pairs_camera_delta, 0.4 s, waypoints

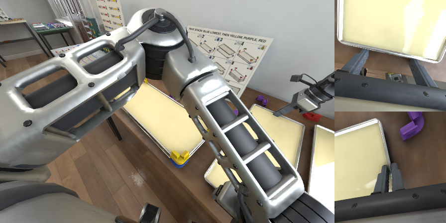R 495 8 526, -30 53 80, 70 -45 56, 8. L 166 249 295, 13 59 80, 72 50 -49, 86. Base. Camera 1281, 0 -70 -71

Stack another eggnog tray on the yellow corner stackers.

R: position x=-11 y=+6 z=-2 rotation rx=-1.5 ry=-1.8 rz=+0.3 grip=-8 | L: position x=+11 y=-12 z=+8 rotation rx=+2.1 ry=+0.7 rz=-1.5 | base forward=+0 left=+0 turn_left=+0.0
